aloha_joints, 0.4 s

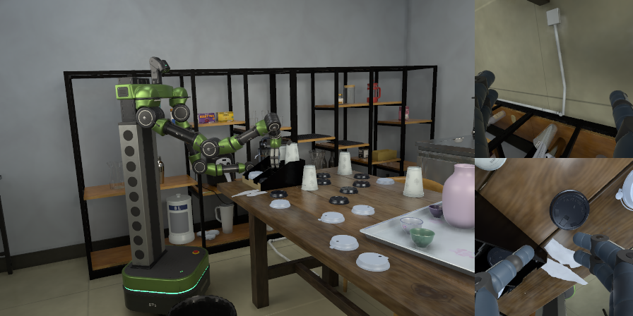R joints 1 57 60 43 -109 110, 746 -163 921, 0 0 -100, -7 -100 0, 45, tips 0 -32 145, 12 30 147, -12 30 147. L joints 20 9 81 1 -101 0, 545 390 564, 47 17 -87, -81 -31 -50, 126, tips 0 75 145, 12 -74 147, -12 -73 147. Torso joints 450. Base. Camera 958 -1989 1276, -22 96 -17, 98 22 -5
[0.353, 0.166, 1.418, 0.009, -1.756, 0.005, 1.00, 0.000, 0.075, 0.145, 0.012, -0.074, 0.147, -0.012, -0.073, 0.147, 0.020, 1.003, 1.047, 0.745, -1.898, 1.927, 0.35, 0.000, -0.032, 0.145, 0.012, 0.030, 0.147, -0.012, 0.030, 0.147, 0.450, 0.000, 0.000, 0.000]

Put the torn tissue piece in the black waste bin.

[0.353, 0.165, 1.419, 0.009, -1.756, 0.005, 1.00, 0.000, 0.075, 0.145, 0.012, -0.074, 0.147, -0.012, -0.073, 0.147, 0.023, 0.803, 1.383, 0.687, -1.850, 2.200, 0.36, 0.000, -0.032, 0.146, 0.012, 0.031, 0.146, -0.012, 0.031, 0.146, 0.450, 0.000, 0.000, 0.000]
